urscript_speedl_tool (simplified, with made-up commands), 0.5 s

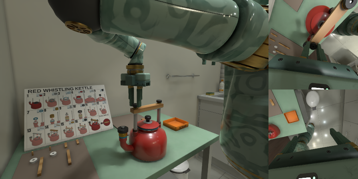R 499 -66 825, -2 100 2, 84 1 54, 110. L 4 121 478, 1 100 0, 85 -1 -53, 23. Base. Camera 345, 0 13 99, 100 0 0

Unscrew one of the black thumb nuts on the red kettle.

right: speedl(in_tool([0.000, 0.000, 0.000, 0.00, 0.00, 0.00]), a=5)
right: rq_move(0)
left: speedl(in_tool([0.001, 0.001, 0.000, 0.00, 0.00, -2.09]), a=5)
left: rq_move(212)
set_base([0.000, 0.000, 0.000])
